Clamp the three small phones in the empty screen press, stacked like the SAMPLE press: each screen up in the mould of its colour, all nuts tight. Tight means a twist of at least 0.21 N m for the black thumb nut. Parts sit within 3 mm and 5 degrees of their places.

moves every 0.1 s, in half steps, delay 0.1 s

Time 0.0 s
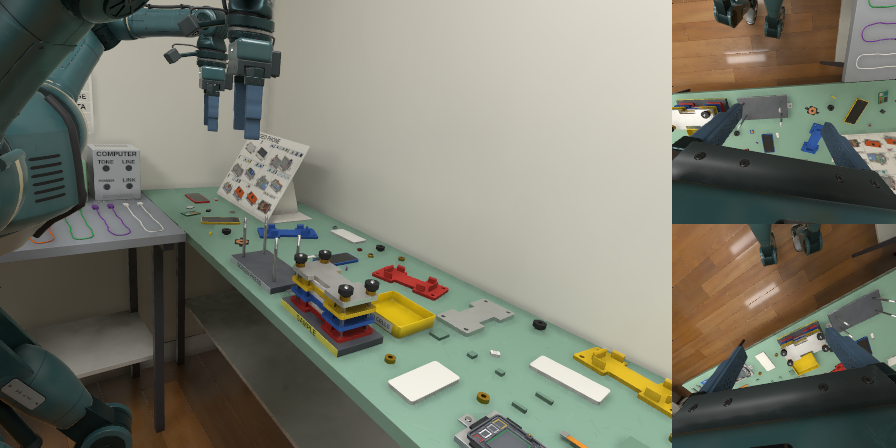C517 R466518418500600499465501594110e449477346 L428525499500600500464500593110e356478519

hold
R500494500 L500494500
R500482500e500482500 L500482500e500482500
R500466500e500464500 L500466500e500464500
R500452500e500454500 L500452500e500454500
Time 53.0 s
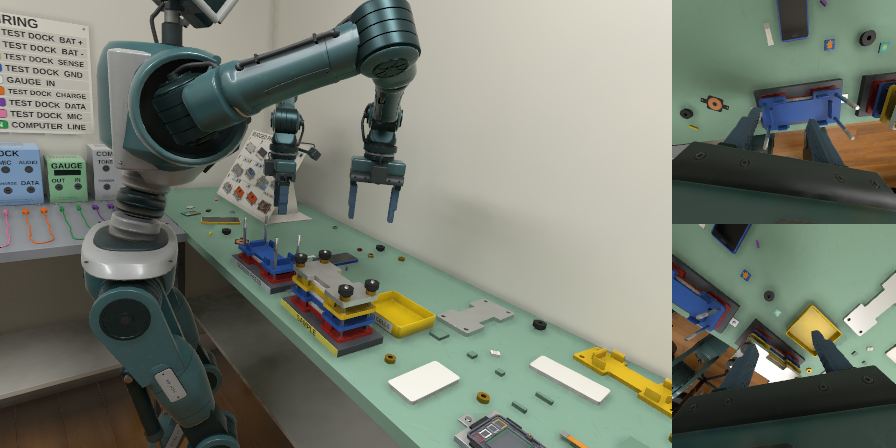C517 R523565477499600500600501499075e513480406 L470572513501600500540500408065e453497582

R482560584500542500500 L501476546501400502500e456486532
R480560585500542500500 L501474548500396500500e451484531
R480560585502540499500 L501474548500396500500e451484529
R480560585502540499500 L501476548500398500500e451484525
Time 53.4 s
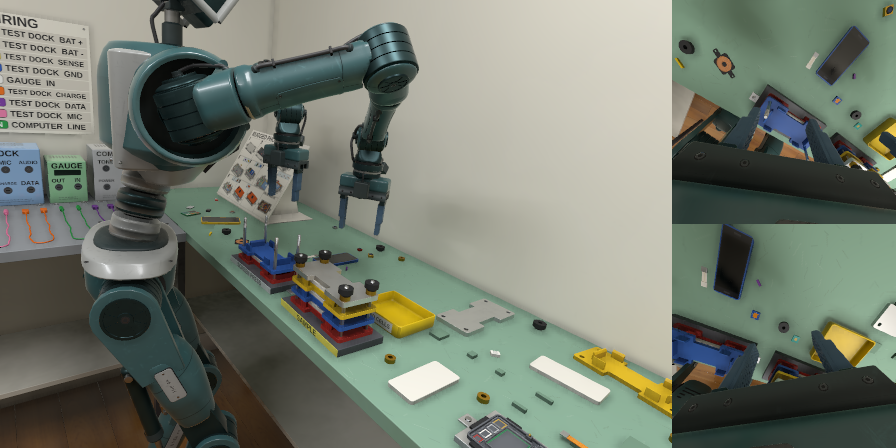C517 R518579498499600500594500465075e517486433 L471566525501600500595499469065e440493591

R480558585502540499500 L503476547501398502500e455486522
R481558587502542499500 L503474547501396502500e453488522
R482558584502540499500 L501474548500398500500e452490520
R480560585500540500500 L501474548500396500500e451492518
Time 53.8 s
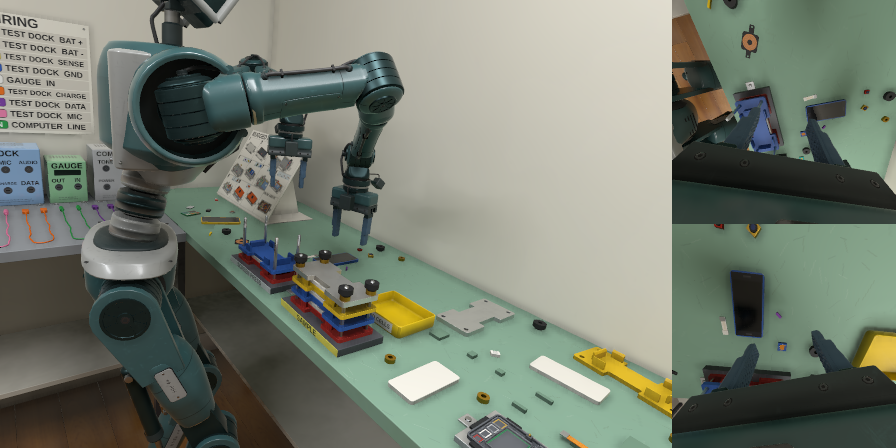C517 R515590513500600500581501442075e515493447 L471561533500600500594500534065e432491595

R481556580500538500500 L501474546500396500500e454492515
R484550571502534499500e473570558 L501476546500398500500e456492513
R491542547501522497500e484562533 L501476548500396500500e457492510
R498532520499510498500e494544513 L503476547500398500500e461494509
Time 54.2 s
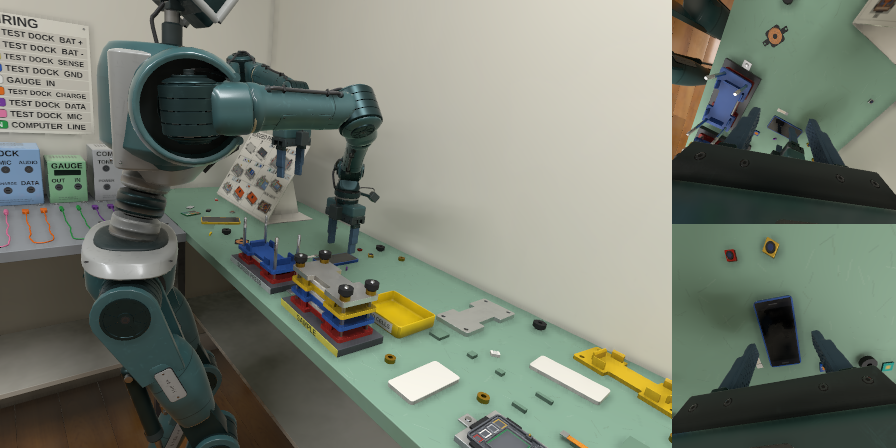C517 R511602529499600500564501423075e509507464 L471556544501600500545500589065e422490598

R502518506502504499500 L501474548500398500500e462494506
L501474548501398502500e464494506
L501474548500398500500e466496505
L501474548500396500500e468498504
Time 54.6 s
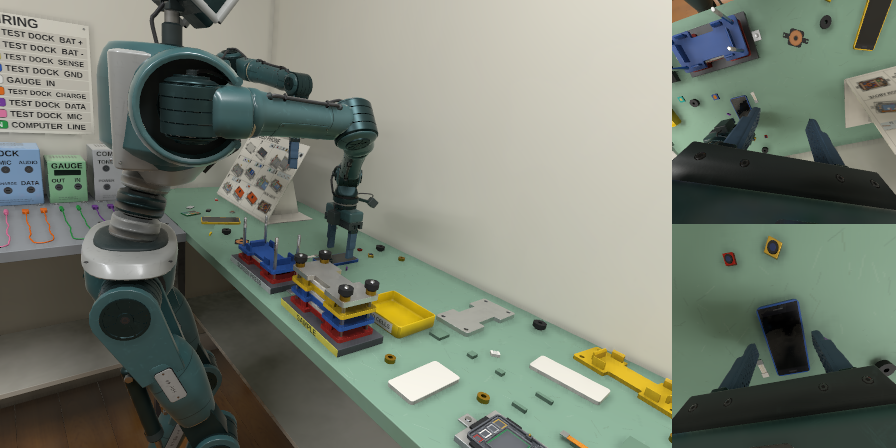C517 R511605531500600501561501421075e508513465 L472550554500600500472500596065e414488600

L501474548500396500500e470496504
R500500500 L501474548500398500500e473496501
L501474548500398500500e475496500
L501476546500396500500e477498501
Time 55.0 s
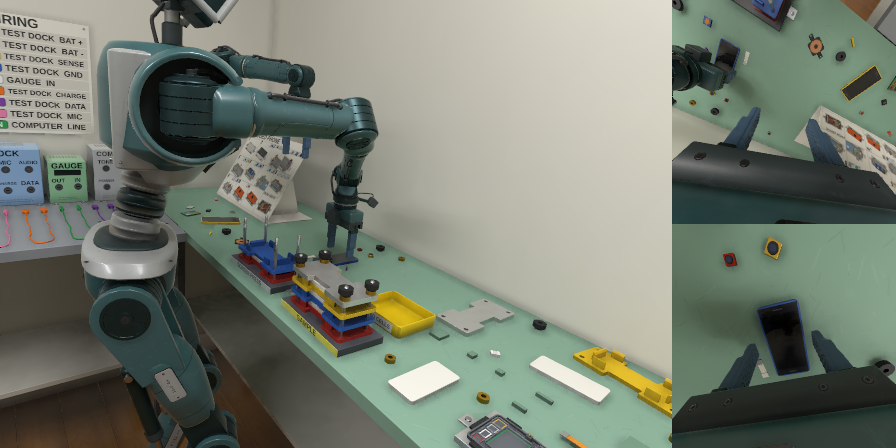C517 R511605531500600501562501421075e508512465 L472545564500600500414500550065e407488601

L501474546500398500500e481496500
L501476548500400500500e483496499
L503476546500402500500e485496499
L501478542500412500500
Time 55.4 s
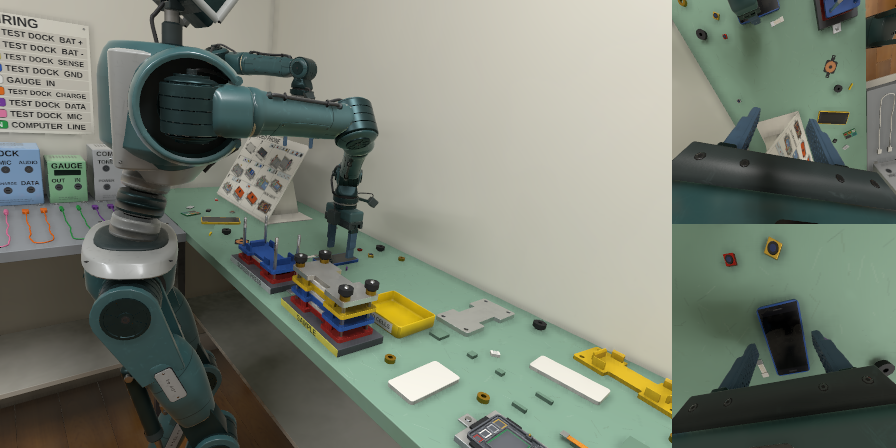C517 R511605531500600501561501421075e508512465 L472539574500600499403500478065e402487601

L500482532502434499500
L501488521502454499500
L501494510500478500500
hold
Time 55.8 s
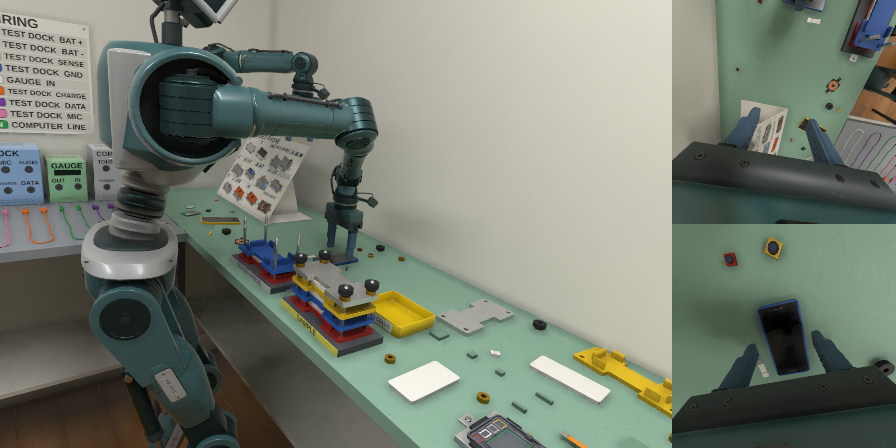C517 R511605531500600501562501421075e508512465 L472536580500600500422500438065e400487601

L500502500500500500500
hold
hold
R500512500
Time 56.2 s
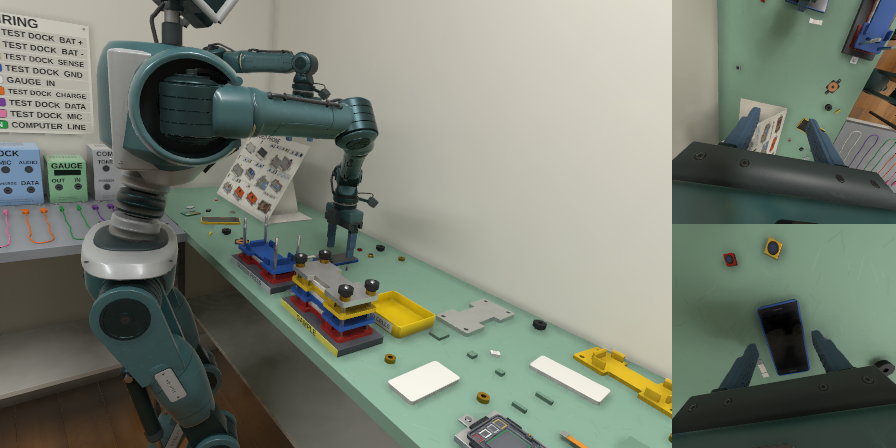C517 R511605531500600501562501421075e508512465 L472536580500600500422500437065e400487601

R503524501
R501530502
R500524500498500501500e496524501
R500514500e498520501
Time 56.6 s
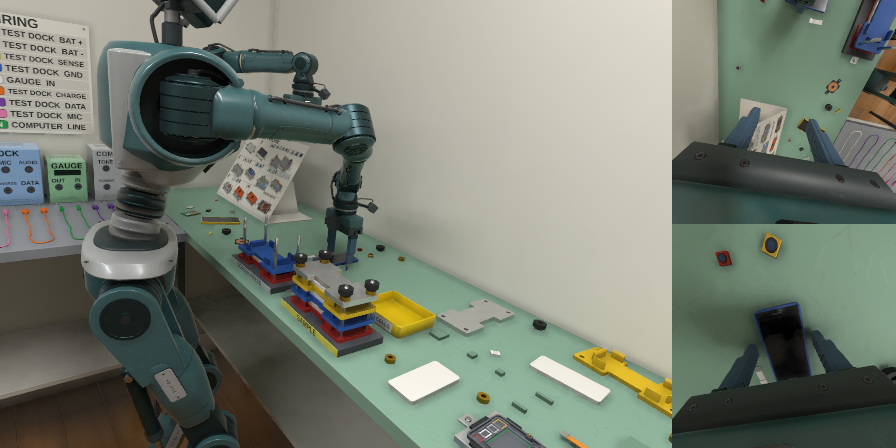C517 R511610531500600501561501421075e508515466 L472536580500600500422500437065e400487601

hold
L500498500
hold
R500500500500500500460
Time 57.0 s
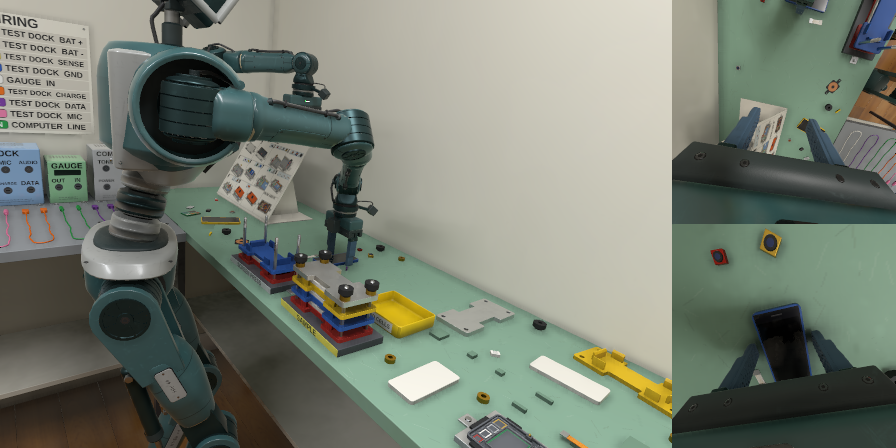C517 R511611531500600500561500421075e507518466 L472536580500600500422500437065e400487601

R500500500500500500460
R500500500500500500460
R498500501500500500460
R500500500500500500490
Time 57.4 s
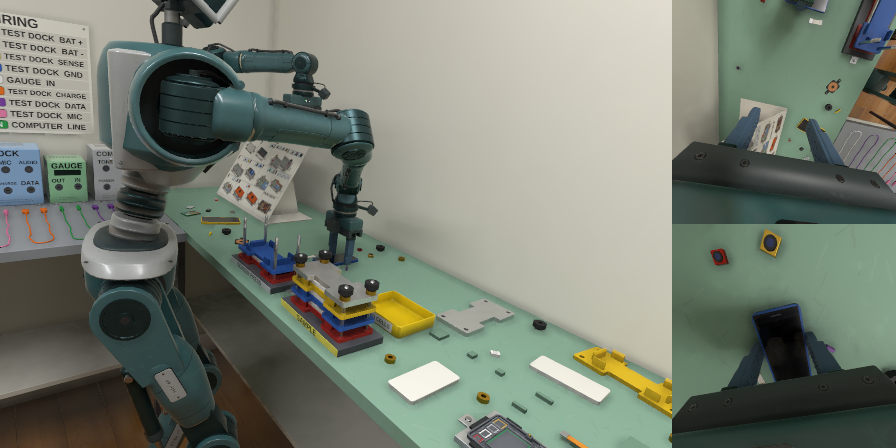C517 R511611531500600500561500421059e507518466 L472536580500600500422500437065e400487601

R500500500500500500490
R500500500500500500490
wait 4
R499478498
R495452497500496500500
R484424489500482500500
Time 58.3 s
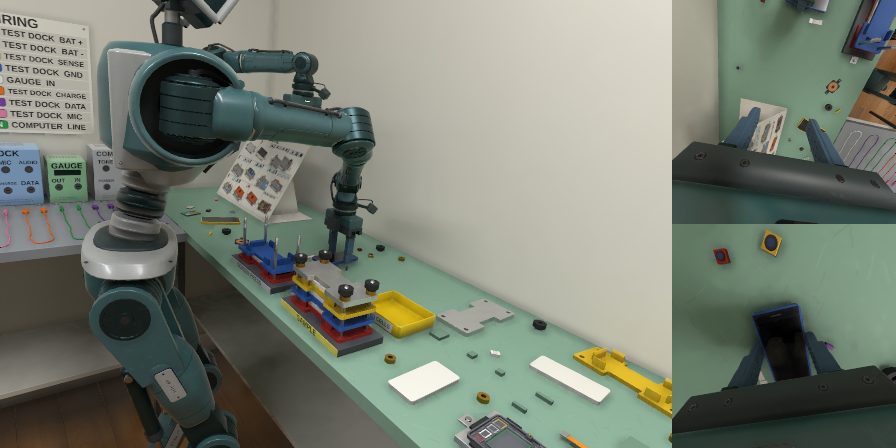C517 R511606531500600500562500422059e508514465 L472536580500600500422500437065e400487601

R465414476500466500500
R443418462500446500500
R428436450498430501500
R421448446498422501500
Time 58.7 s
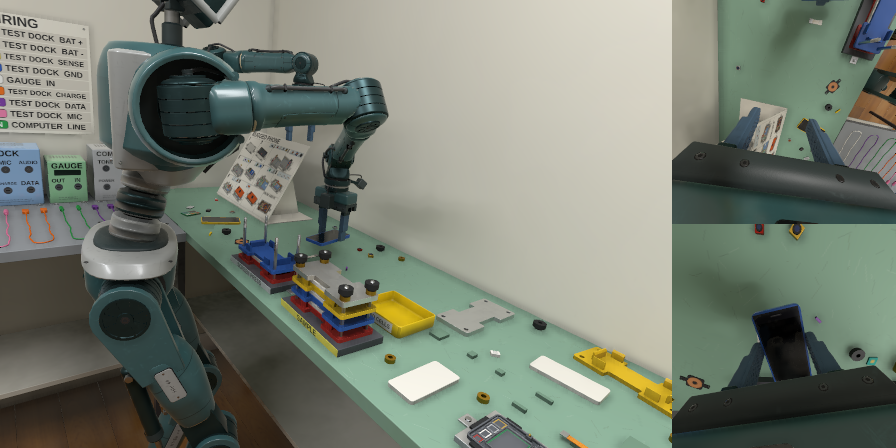C517 R502591525500600501582500443059e511503460 L472536580500600500422500437065e400487601

R418450445498420501500
R416450444500418500500
R418452443500418500500
R418452443498418501500
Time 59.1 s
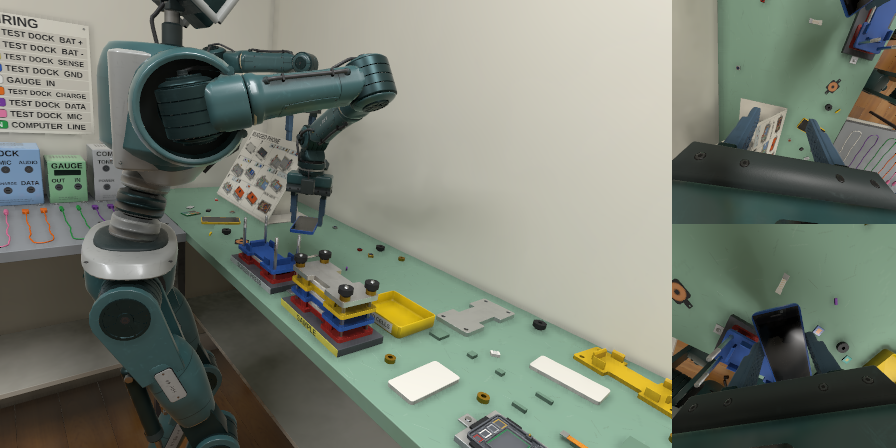C517 R485581514501600501600499499059e513493453 L472536580500600500422500437065e400487601

R421458446498422501500e494466489
R424490450498426501500e494482502
R435526456498436501500e494508519
R459564472498460501500e499536528
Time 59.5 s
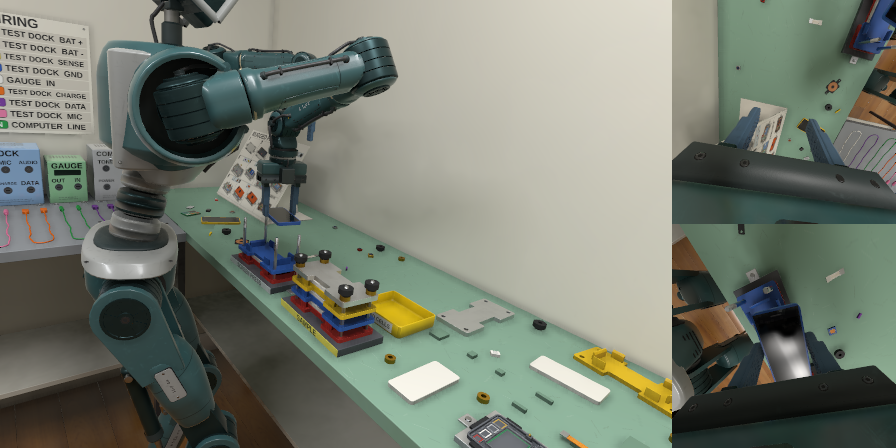C517 R469576503501600500586499552059e512487450 L472536580500600500422500437065e400487601

R486584490e501548529
R497574499501498502500e499544523
R500548500
R500522500
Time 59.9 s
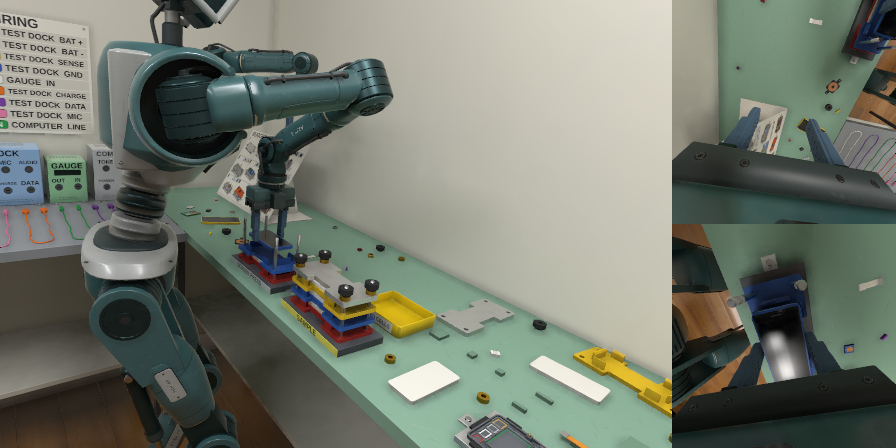C517 R465591500500600500579500561059e512495456 L472536580500600500422500437065e400487601

hold
hold
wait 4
R500508500
R500518500
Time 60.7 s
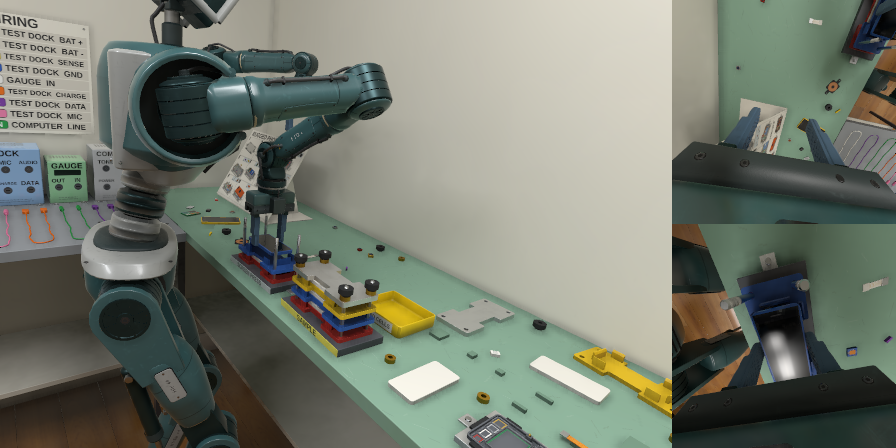C517 R465592500500600500579500561059e512497457 L472536580500600500422500437065e400487601

R500520500498500501500
R500518500
R500518500
R500516500
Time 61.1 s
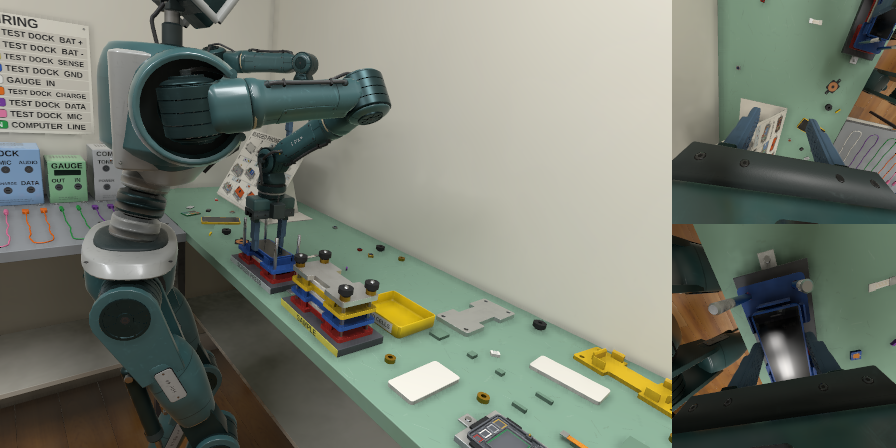C517 R465596500499600500579501561059e512500458 L472536580500600500422500437065e400487601

hold
R498502501
hold
R500500500
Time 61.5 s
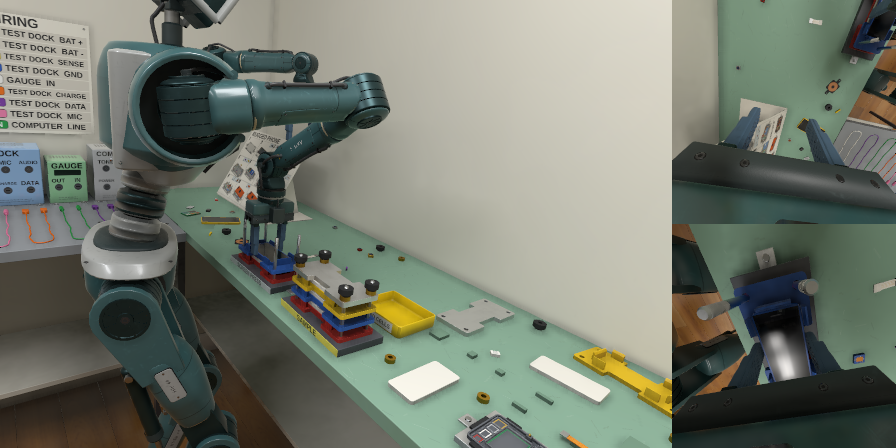C517 R465598501500600500579501561059e511501459 L472536580500600500422500437065e400487601

hold
hold
R500500500500500500514
hold
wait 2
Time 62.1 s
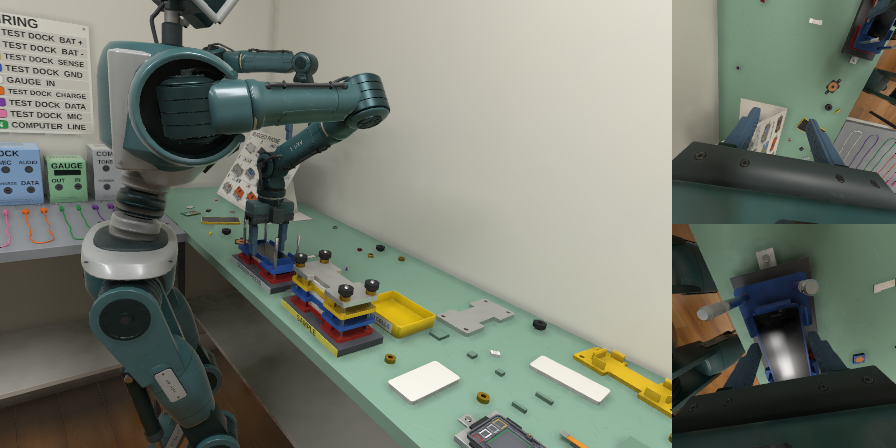C517 R465598501499600500579501561073e512501459 L472536580500600500422500437065e400487601

hold
hold
R500480500
R501454497
R509428490500504500500
